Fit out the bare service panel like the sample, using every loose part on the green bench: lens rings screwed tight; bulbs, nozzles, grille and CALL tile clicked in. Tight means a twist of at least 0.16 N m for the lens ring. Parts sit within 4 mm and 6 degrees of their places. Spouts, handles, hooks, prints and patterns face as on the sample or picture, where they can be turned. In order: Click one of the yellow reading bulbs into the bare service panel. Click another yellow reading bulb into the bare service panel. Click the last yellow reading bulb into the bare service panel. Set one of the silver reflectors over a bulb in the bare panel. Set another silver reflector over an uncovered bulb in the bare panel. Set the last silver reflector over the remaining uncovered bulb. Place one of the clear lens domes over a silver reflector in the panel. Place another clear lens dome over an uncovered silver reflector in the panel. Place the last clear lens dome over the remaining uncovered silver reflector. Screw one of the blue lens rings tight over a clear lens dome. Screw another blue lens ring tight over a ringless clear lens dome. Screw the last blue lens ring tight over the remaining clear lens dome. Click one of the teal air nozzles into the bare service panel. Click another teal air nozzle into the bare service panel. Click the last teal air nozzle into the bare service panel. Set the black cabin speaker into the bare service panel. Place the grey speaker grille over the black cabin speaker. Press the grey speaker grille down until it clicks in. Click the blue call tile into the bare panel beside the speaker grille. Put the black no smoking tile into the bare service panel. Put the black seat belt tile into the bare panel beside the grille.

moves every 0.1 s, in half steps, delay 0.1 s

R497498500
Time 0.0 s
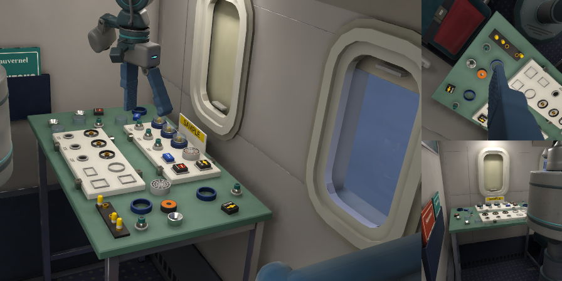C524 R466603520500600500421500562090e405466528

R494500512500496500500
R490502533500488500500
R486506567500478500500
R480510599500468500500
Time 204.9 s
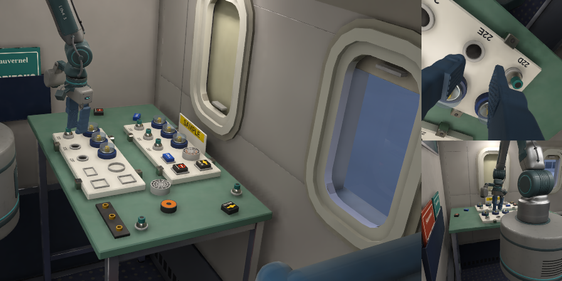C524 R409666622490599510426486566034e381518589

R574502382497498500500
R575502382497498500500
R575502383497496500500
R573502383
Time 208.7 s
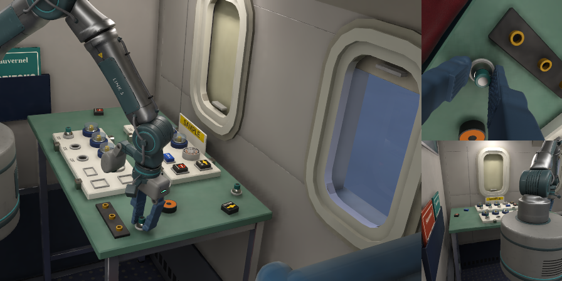C524 R472682527489599509422486561027e419546540

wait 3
R498498501500500500494
hold
hold
R492476509
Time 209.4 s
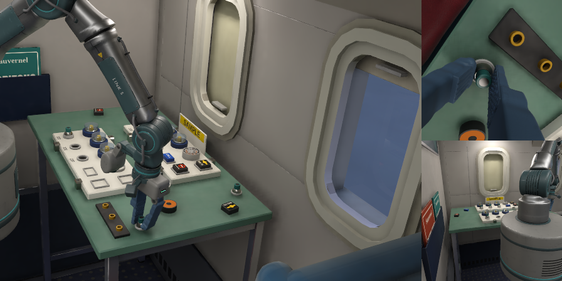C524 R472682527490599508422487562021e419546540

R483458521
R463448553
R442456584
R426470607
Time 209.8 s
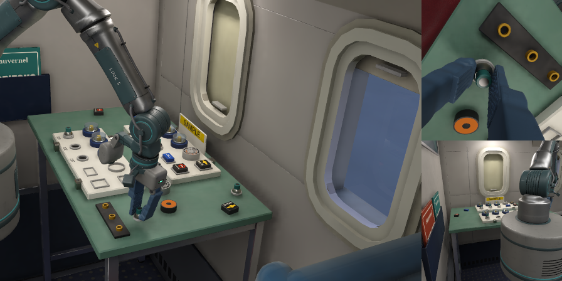C524 R467675533490599508422487562021e413537546

R421484613
R418492616
R419494617
R419494617
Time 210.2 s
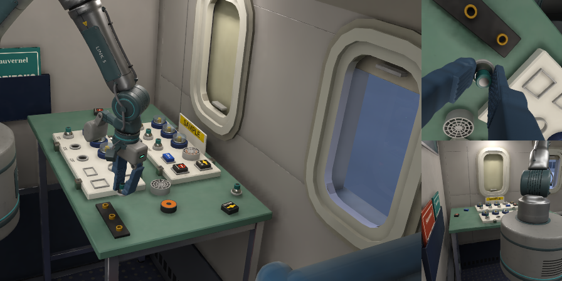C524 R452672556490599508422488562021e405528559

R421496616501500502500
R420494614
R421494616
R419494617
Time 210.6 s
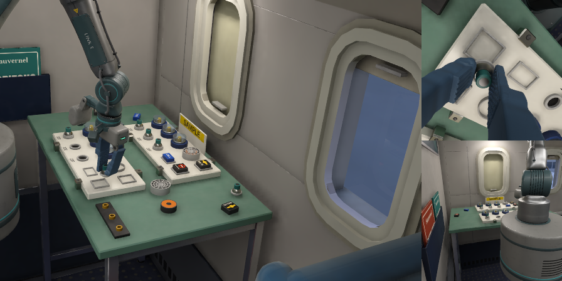C524 R436672579490599507422488562021e398523571

R419496617
R421496616
R421496616
R422498615
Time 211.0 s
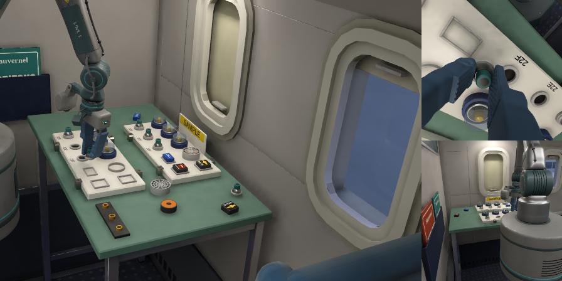C524 R421671602490599507422488562021e390521585

R427500608
R443504586
R460508559
R481508530
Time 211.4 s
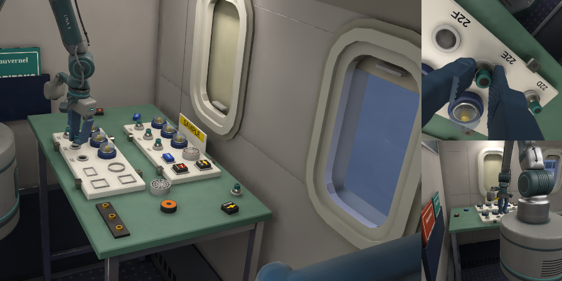C524 R407672621490599507422487562021e384521595

R493504511
R498498501
hold
hold
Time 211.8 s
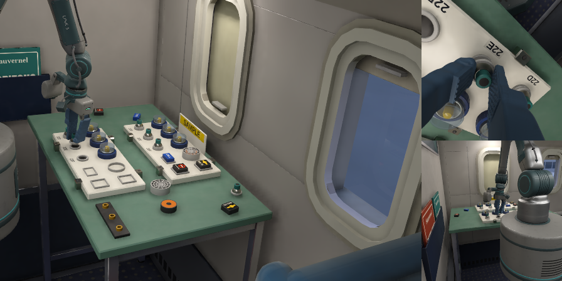C524 R406673624489599509422486561021e384521596

hold
hold
R500498497
hold
hold
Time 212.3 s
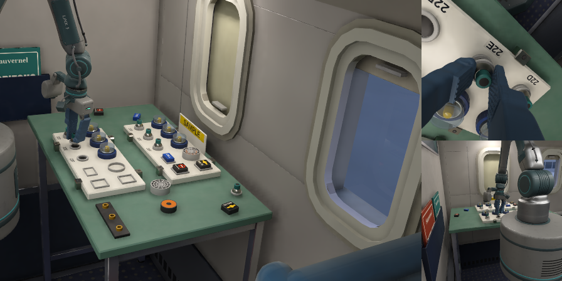C524 R406673624489599509422486561021e384521596

hold
R500502500501500502490
R502504499504500502500
R502508499
R499510498
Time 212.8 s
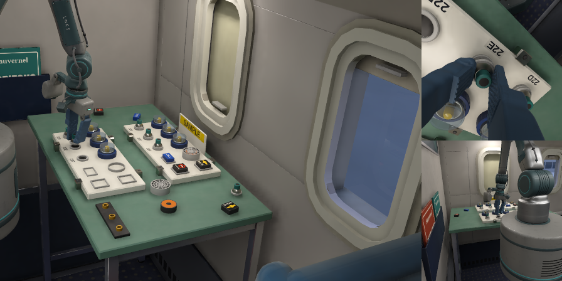C524 R406674624488599510422485561021e386522596

R497512500
R499512498
R499510498
R499512498
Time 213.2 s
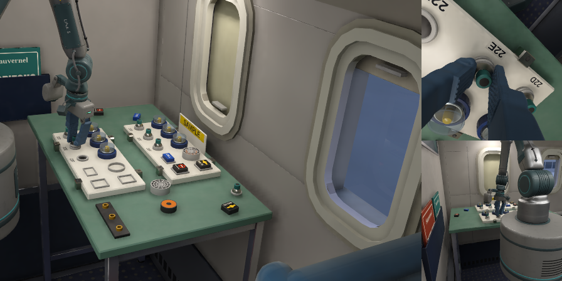C524 R406676624488599510422485561021e387523597

R500514497
R500516497
R500516497
R500516497
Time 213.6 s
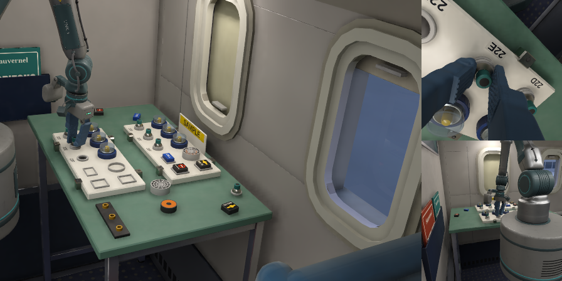C524 R406677624489599510422485561021e388524598

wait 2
R499508498
R500502497
R500500497
R500496497
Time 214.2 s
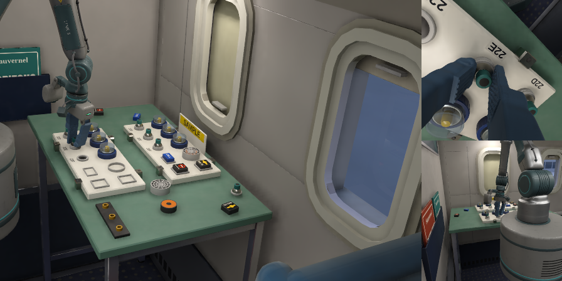C524 R406677624488599510422484561021e388524598

hold
hold
R499498498
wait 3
R499498498500500500510
R499498498500500500507
R500498497
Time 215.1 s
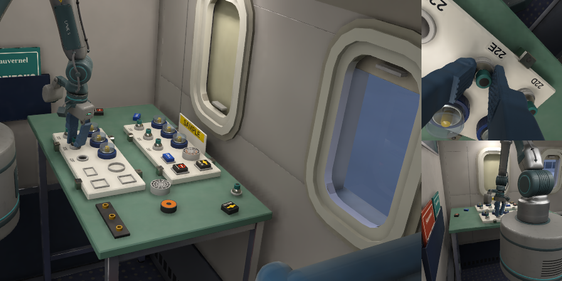C524 R406677624488599510422484561023e388524598

hold
hold
R499498498
R497496500
hold
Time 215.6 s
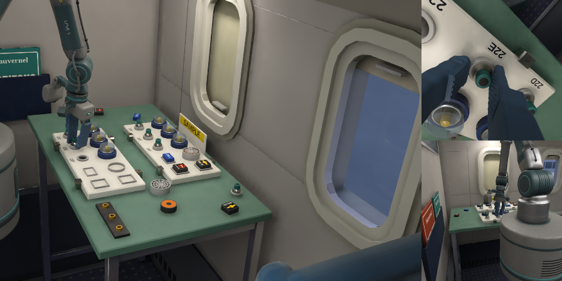C524 R406677624488599510422484561028e388524598

hold
hold
R499478498
R503458498500504500506
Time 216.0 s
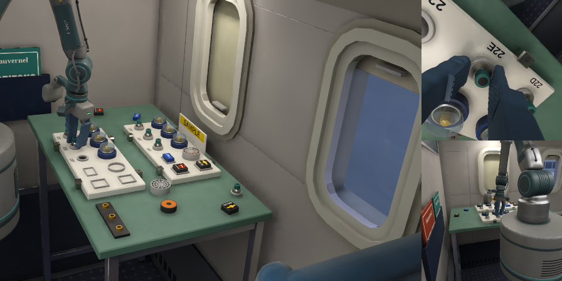C524 R406676624488599510422484561028e387523597

R525440490497518500500
R553444480494538502500
R584462469491556502500
R602486463489570503500
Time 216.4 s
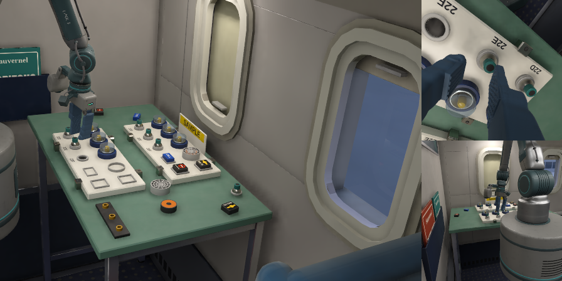C524 R413666622489599510434486574034e383519590

R609502459487576500500
R611506460487576499500
R610508458488576497500
R612508459490576497500
